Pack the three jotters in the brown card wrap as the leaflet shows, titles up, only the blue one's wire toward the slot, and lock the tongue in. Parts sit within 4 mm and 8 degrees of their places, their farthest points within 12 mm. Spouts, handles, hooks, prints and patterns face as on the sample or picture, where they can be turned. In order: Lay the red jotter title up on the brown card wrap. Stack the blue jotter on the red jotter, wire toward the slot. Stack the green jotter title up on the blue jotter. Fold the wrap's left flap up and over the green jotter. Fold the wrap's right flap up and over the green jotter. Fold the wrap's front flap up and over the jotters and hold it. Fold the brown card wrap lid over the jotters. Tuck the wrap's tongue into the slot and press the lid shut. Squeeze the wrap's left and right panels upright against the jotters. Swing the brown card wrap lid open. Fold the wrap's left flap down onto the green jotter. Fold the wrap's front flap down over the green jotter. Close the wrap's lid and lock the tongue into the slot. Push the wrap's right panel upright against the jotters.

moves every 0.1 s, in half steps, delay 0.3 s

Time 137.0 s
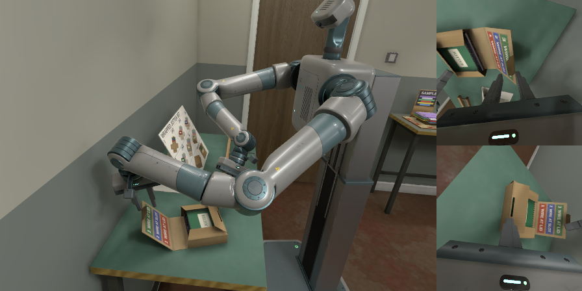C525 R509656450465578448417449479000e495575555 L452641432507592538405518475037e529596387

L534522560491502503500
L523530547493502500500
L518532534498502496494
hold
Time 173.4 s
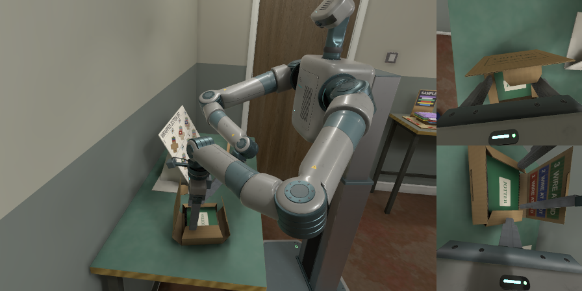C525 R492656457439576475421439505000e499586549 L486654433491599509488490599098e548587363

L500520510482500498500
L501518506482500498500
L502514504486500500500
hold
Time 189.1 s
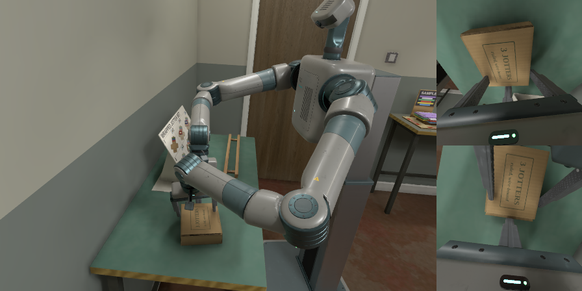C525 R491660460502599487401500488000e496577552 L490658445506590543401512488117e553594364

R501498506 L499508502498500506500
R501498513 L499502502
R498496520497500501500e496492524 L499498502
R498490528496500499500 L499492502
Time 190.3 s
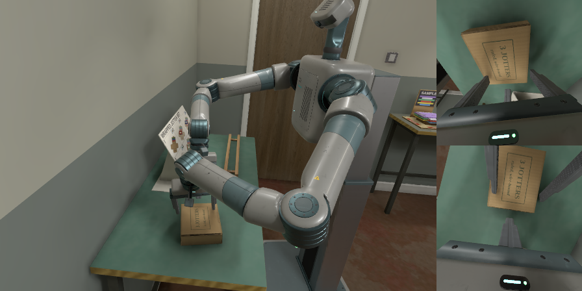C525 R491657465502598481401500488000e495575561 L489655445504590543401510488116e553593363

R507482507496500499500 L501480496499500502500
R514464512491500499540 L500460486499500504500
R524438521484500499540 L506438460500500507500
R537420530477500499540 L516428438502500508500
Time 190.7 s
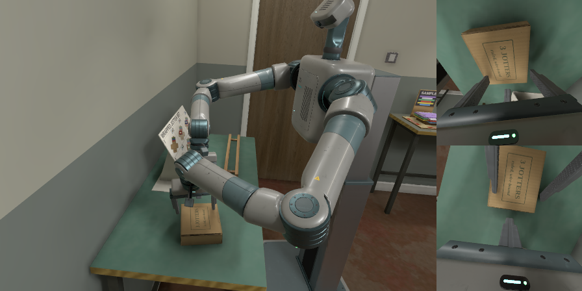C525 R491656465502598481401500488000e495575562 L489655445504590543401510488116e553593363

R550410537472500498540 L523422417502500508500
R558412540471500497540 L530420407503500509500
R553428536473500496521 L531424402503500509500
R543446529481500496500 L529428406502500508500
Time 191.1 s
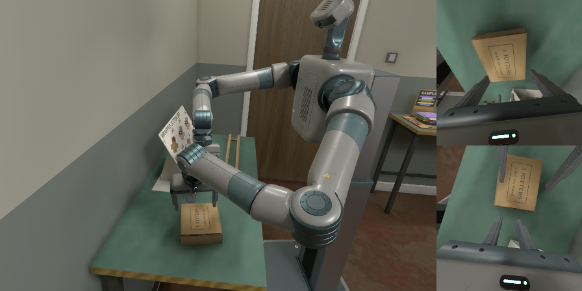C525 R495645469503595470401499488069e494572574 L490645436500590543401506488116e559587357

R526466518488500496500 L524440422502500508500
L519454440
L512470465
L507484483
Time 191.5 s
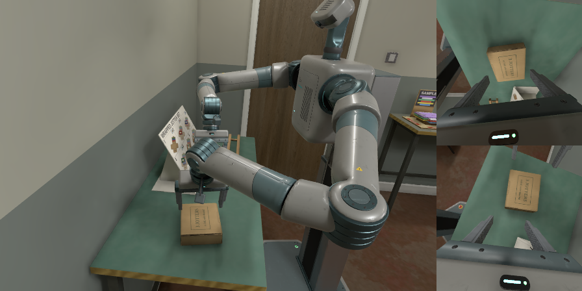C525 R502636474504591459401499489090e496572586 L495633421496590544401501488116e571577348

hold
hold
hold
hold
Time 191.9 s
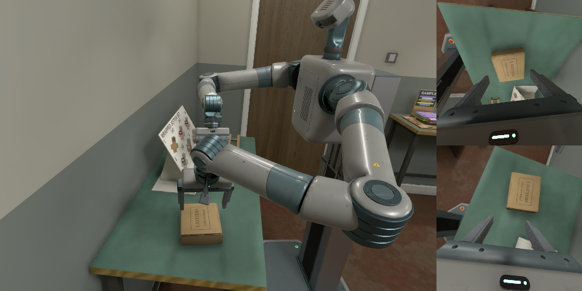C525 R503635474505591458401500488090e496572587 L496630416494589545401500488116e575574346

hold
R504500501
hold
hold
R503498502
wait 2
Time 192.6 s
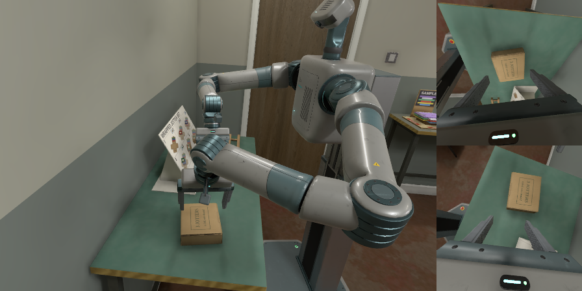C525 R503635474505591458401500488090e496572587 L496630416495589545401500488116e575574346

hold
hold
hold
hold
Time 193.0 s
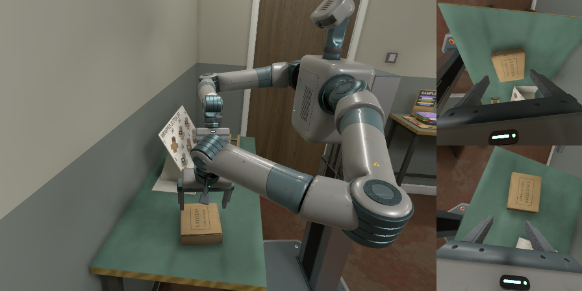C525 R503635474505591458401500488090e496572587 L496630416495589545401500488116e575574346

hold
hold
hold
hold
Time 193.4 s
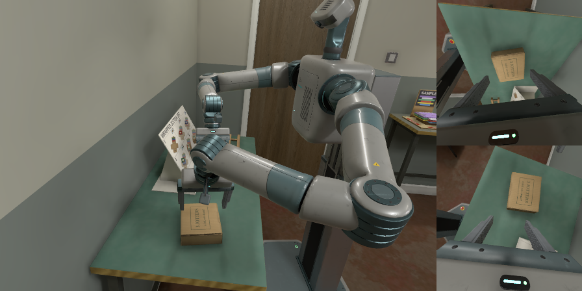C525 R503635474505591458401500488090e496572587 L496630416495589545401500488116e575574346

done
